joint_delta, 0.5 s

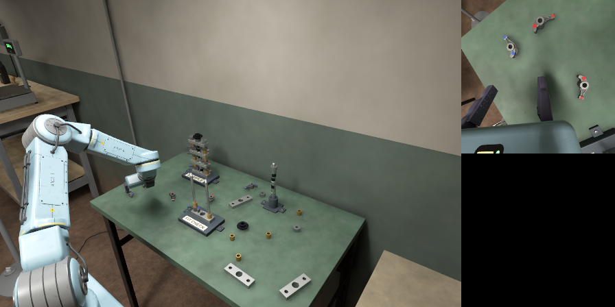R joints -64 56 -52 104 -61 -66 -94, 546 359 89, 22 54 -82, 93 -36 1, 72. Torso joints 493. Base. Camera -26 -592 767, 67 58 -47, 63 -77 -5

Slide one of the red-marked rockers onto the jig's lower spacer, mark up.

R619607566160405365593500 T501 B500500500
